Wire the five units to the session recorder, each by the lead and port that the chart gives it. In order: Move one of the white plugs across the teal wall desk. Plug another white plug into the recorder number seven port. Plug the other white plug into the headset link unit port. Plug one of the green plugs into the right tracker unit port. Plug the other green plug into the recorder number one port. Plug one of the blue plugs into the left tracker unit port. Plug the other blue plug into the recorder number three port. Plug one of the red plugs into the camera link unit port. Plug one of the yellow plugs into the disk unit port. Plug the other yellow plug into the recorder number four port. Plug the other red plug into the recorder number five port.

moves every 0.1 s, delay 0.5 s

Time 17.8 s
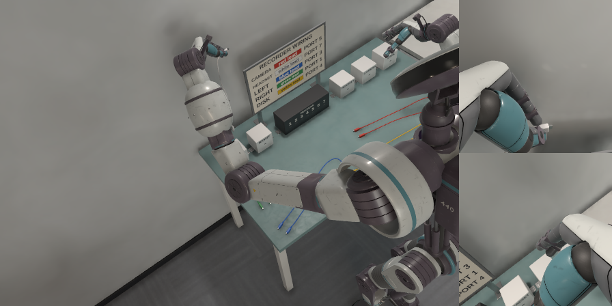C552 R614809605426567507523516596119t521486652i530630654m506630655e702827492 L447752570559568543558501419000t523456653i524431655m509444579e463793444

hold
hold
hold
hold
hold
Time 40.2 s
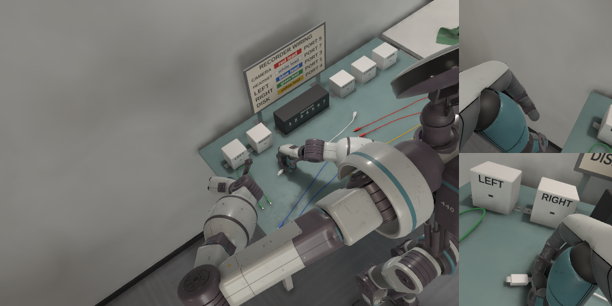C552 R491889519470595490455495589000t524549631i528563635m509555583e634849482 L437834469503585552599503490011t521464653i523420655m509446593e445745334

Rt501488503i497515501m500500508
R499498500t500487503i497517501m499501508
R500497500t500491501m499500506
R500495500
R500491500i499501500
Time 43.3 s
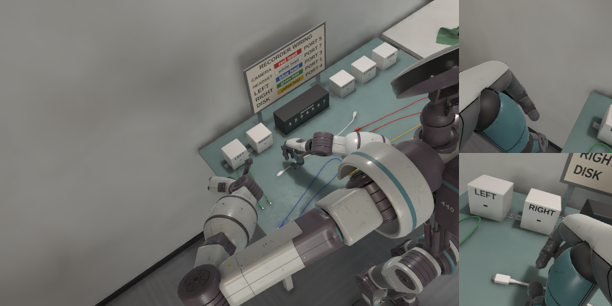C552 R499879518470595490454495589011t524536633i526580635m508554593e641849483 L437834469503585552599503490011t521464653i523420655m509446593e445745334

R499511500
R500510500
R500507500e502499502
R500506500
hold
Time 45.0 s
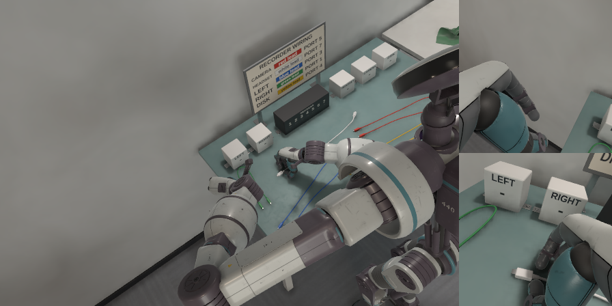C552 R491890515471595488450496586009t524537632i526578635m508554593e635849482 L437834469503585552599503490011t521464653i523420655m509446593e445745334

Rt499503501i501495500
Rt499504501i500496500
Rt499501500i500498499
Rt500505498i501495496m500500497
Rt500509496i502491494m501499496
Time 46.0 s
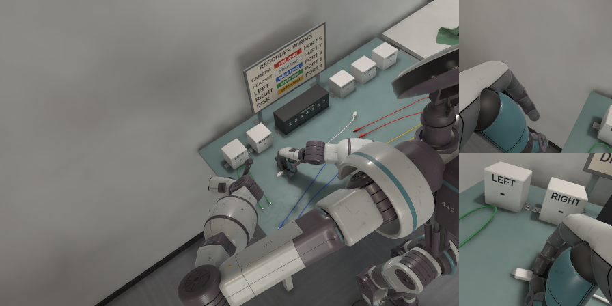C552 R491890515471595488450496587000t525542632i527568636m508554592e635849482 L437834469503585552599503490011t521464653i523420655m509446593e445745334

hold
R500505501500500499500m500500496
R500505502497500497500
R500505502495500496500
R500505501499500499500m500501498
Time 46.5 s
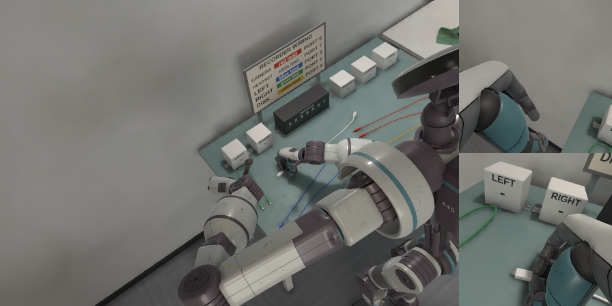C552 R491890515471595488450496587000t525542632i527568636m509554585e635849482 L437834469503585552599503490011t521464653i523420655m509446593e445745334

R501505500504500502500
R501505500504500502500
hold
hold
R501505501500500500500
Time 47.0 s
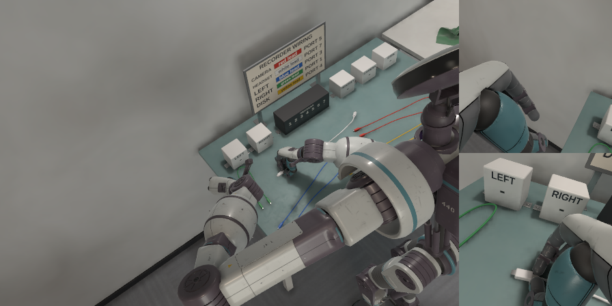C552 R491890515473595484450500587000t525541633i527568636m509554580e633849483 L437834469503585552599503490011t521464653i523420655m509446593e445745334

hold
hold
hold
R501505500503500501500
R501505500505500503500
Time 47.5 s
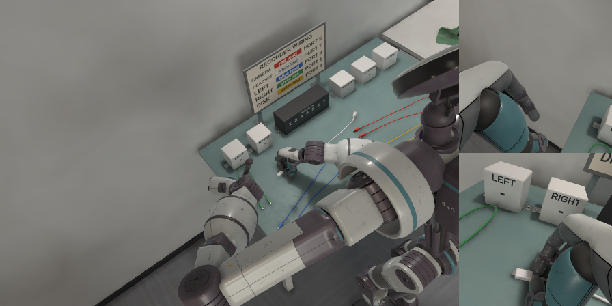C552 R491890515471595488450496587000t525542633i527568636m509555579e635849482 L437834469503585552599503490011t521464653i523420655m509446593e445745334

R501505500504500504500
R501505500503500502500
R500505501499500499500
R500505502495500496500
R500505502496500496500
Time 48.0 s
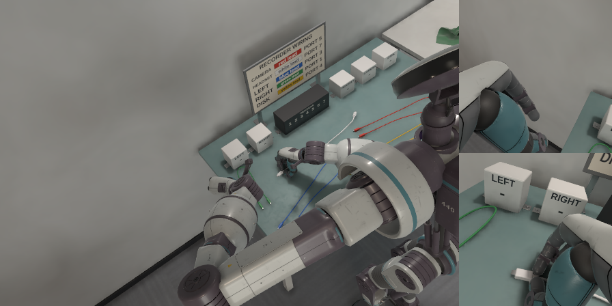C552 R491890515470595489450494586000t525542632i527568636m509555579e635849481 L437834469503585552599503490011t521464653i523420655m509446593e445745334

R500505501
hold
hold
R501503501
R501501501
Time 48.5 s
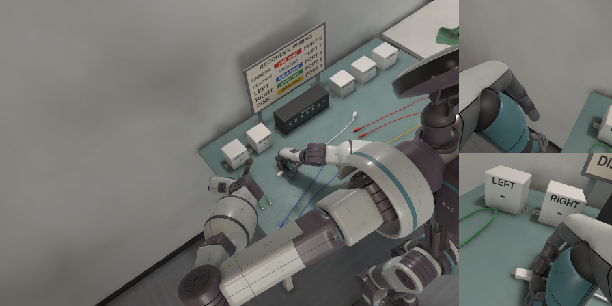C552 R491890515469595490450493586000t525542632i527568636m509555579e636849481 L437834469503585552599503490011t521464653i523420655m509446593e445745334

R500499501
R500496500
R500492500t501506498i502491495m500501500
R501491500t501504499i501494496
R500491500
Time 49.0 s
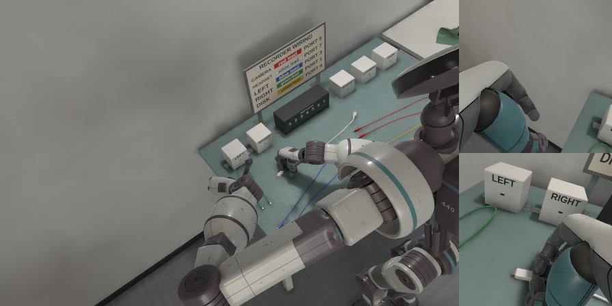C552 R491890515471595489450495586000t525542633i527568636m509555579e635849481 L437834469503585552599503490011t521464653i523420655m509446593e445745334

R500493499e500498505
R500494500e500498505
R500496500
hold
hold
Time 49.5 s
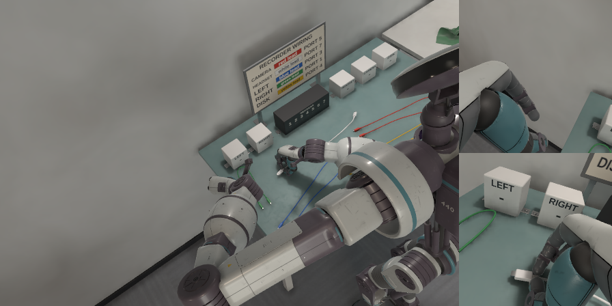C552 R491886515471595489450495586000t524542633i527568636m509556579e635849482 L437833469503585552599503490011t521464653i523420655m509446593e445745334

hold
hold
hold
R503499502500501501500 L502501502500500498500
R506497504501503502500 L505502504500500495500
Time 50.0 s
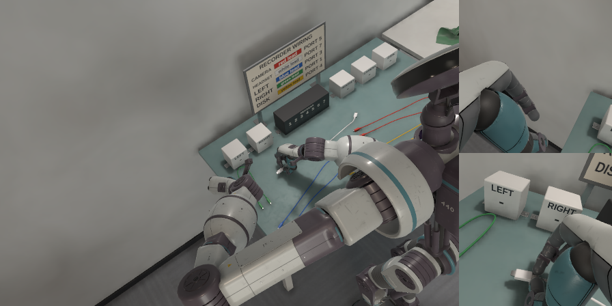C552 R491884515471595489450495587000t524541634i527568636m509556579e635849483 L437834469503585552599503490011t521464653i523420655m509446593e445745334

R511495507503506504500 L509502507500501492500
R516493510506508505500 L513503510500502489500
R521491514507511506500t501506497 L517505514501502485500
R523489516508513507500t501507497i501494497e521507480 L519506516501502482500
R524488517509514508500t501508496i501493496e521506478 L520507516500502481500
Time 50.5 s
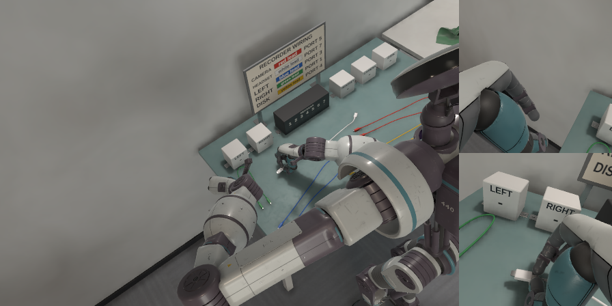C552 R492884516470595489451494587000t524541634i527568636m509556579e635849483 L437834470505585552599501490011t521464653i523420655m509446593e445746334

R525488517509514509500t501509496i501492495e519506475 L520506516500502481500
R524489517508514508500t501510495i502491494e516505474 L520505517500502481500
R524491517508515508500t501511495i502490494e512505474 L520507516500502481500
R524492518506515508500e511503481 L520507517501502481500
R525496518504516508500e512500494 L520508516501502481500
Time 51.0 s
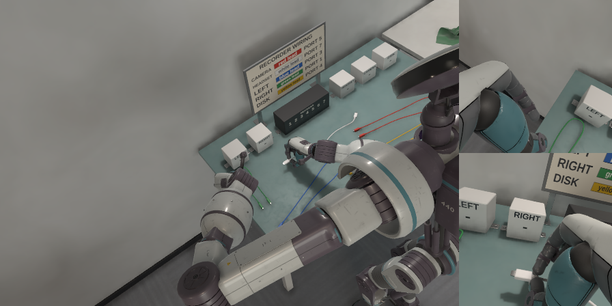C552 R501878523459591506469480593000t525542633i527568636m509556579e644851475 L447837476528581552596475487011t521464653i523420655m509446593e444748337

R524498520503517508500t502511495e508500495 L520507517500502482500
R524500519501517508500e503502487 L520508517500502482500
R524502518500516507500e502502488 L521509516500502481500
R523501519500516507500e503499501 L520508516501502481500
R523501519499517507500e500499501 L520508516501502481500
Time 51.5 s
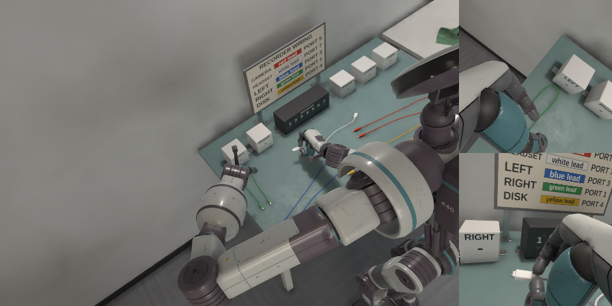C552 R514872533451582529499466594000t524542633i527568636m509556579e652854463 L460840485556565551581443484011t521464653i523420655m509446593e442754343

R523502519497517506500e495501495 L521510516500502481500
R522502518495517504500e492501500 L521510516500502482500
R520500518494516502500e491500511 L521509516501502482500
R519499518492516501500e490498518 L521509516501502482500
R519500518490516499500e488497521 L521509516500502481500
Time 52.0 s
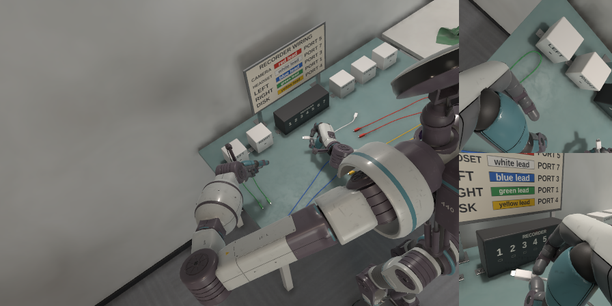C552 R527871544450574545531467589000t525542633i527568636m509556579e655854461 L472842494577542548556419480011t521464653i523420655m509446593e440762352

R518499518489515499500e486496524 L521508517500501481500
R517500518489515498500e486496523 L523510517500501482500
R517500518489515498500e482497517 L526511518501502482500
R517499520489514498500e478498510 L528509520501502482500
R516504521489513497500e476498509 L532512521500502481500
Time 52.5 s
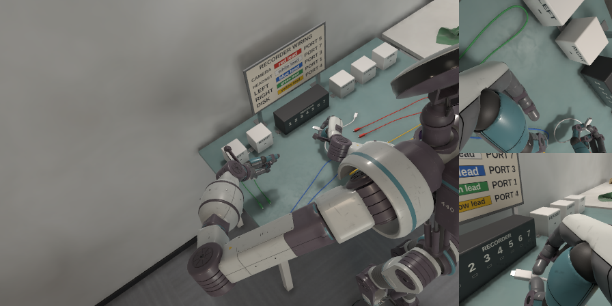C552 R539871554459576551558479578000t525542633i527568636m509556579e653854464 L484846503588512545524405479011t521464653i523420655m509446593e441775362

R515506524489513496500e475497512 L532511523501501482500
R514507528490512496500e475495515 L530510522501501484500
R514509529491511496500e477493517 L526509518500501486500
R512509526492509496500e480493517 L519506513500500490500
R509507521494508496500e483493516 L512504507500500494500
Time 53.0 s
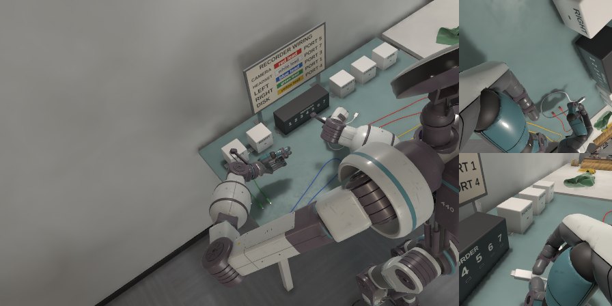C552 R550872564473586544577492563000t525542633i527568636m509556579e645852473 L498850513589481542490403478011t521464653i523420655m509446593e447792374

R507506514496506497500 L505503502
R504502509498503498500 L501500501
R502501504499501499500t501509496i502491495
Rt501506497i501494497
Rt501505497i501495497
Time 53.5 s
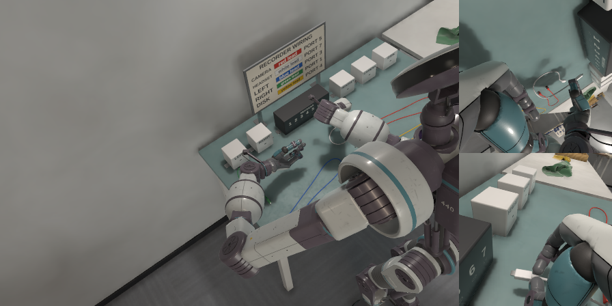C552 R558877577487594532588496547000t525542633i527568636m509556579e634849481 L512853522582459540465409478011t521464653i523420655m509446593e456809385

hold
Rt500505498
R498501502501500500500
R496502505502501501500
R492504509503502502500
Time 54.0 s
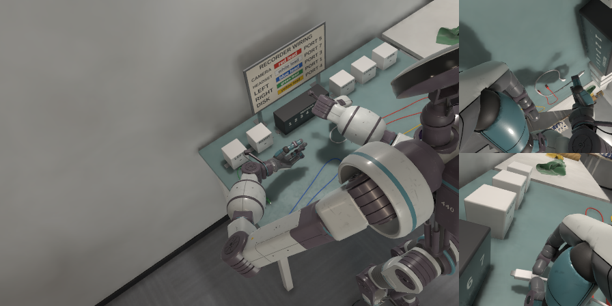C552 R559878580490595530590495543000t525542633i527568636m509556579e630848484 L512853522582458540464409479011t521464653i523420655m509446593e458810386

R490505511504502502500
R491504511504501501500
R493503509503501501500
R495502506
R498501503
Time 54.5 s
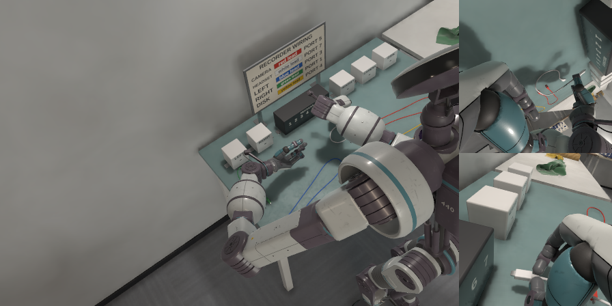C552 R558879582490594532590495543000t525542633i527568636m509556579e629848484 L512853522582458540464409479011t521464653i523420655m509446593e457810386

hold
R500500501
hold
R500500500
hold
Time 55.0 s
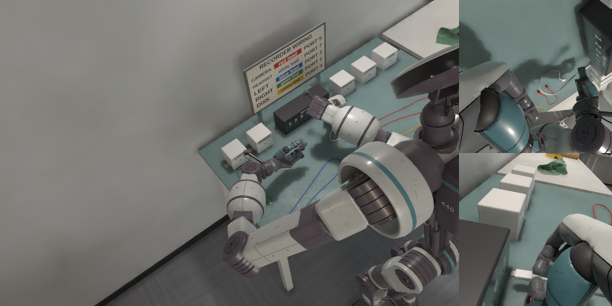C552 R554881587489592537591495540000t525542633i527568636m509556579e625846486 L512853522582458540464409479011t521464653i523420655m509446593e457810386

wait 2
R499500502
R498500504
R497500504
R497500503
R498499502
R498499502
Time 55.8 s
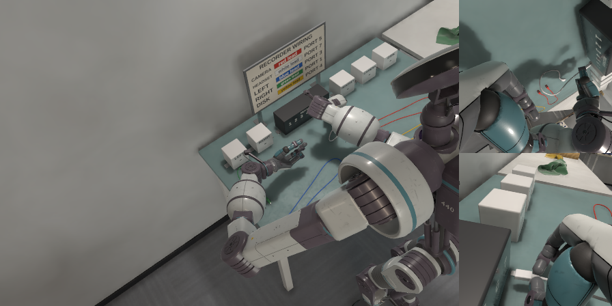C552 R554881587489592537591495541000t525542633i527568636m509556579e625846486 L512853522582458540464409479011t521464653i523420655m509446593e457810386

R498500502
R499500502
R499500502i501494496
Rt502506497i502493495
Rt502508497i502491495
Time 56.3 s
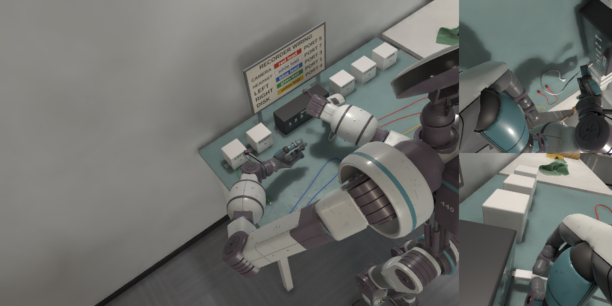C552 R553881589489592537591495540000t525542633i527568636m509556579e623846487 L512853522582458540464409479011t521464653i523420655m509446593e457810386

Rt502509496
Rt502510496i502489494
R498500502
R497500503i502488493
R496499503
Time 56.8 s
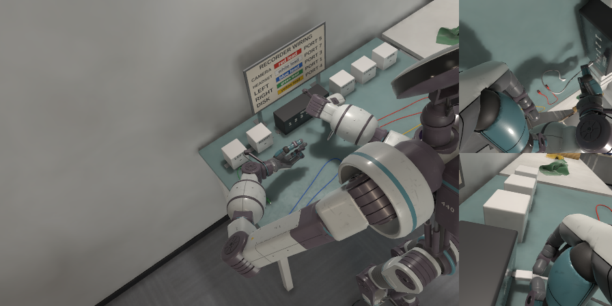C552 R553881589489592537591495540000t524542633i528569636m509556579e623845488 L513853522582458540464409478011t521464653i523420655m509446593e457810386

R496499504499500499500
R496500504
hold
hold
hold
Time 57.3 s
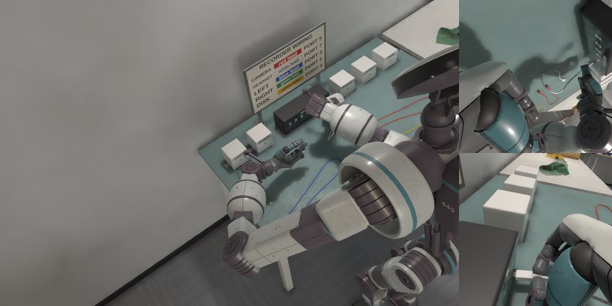C552 R553881590489592537591495540000t523543633i527569637m509556579e623845488 L513853522582459540464409478011t521464653i523420655m509446593e457810386

hold
R496501503501501499500
R494501504501502498500t502510496i503487493
R494500504501502497500
R493500505502502497500
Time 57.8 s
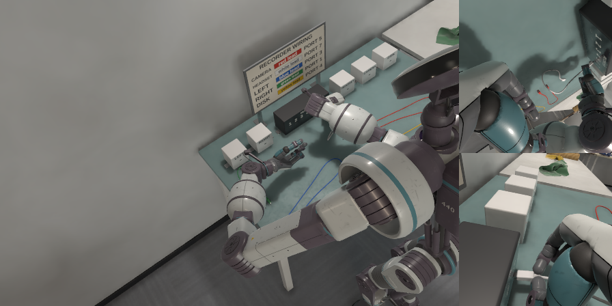C552 R552880590490593536591495540000t523543633i527569637m509556579e622845489 L513853522582459540464409478011t521464653i523420655m509446593e457810386

R493501505501501498500
hold
hold
hold
hold
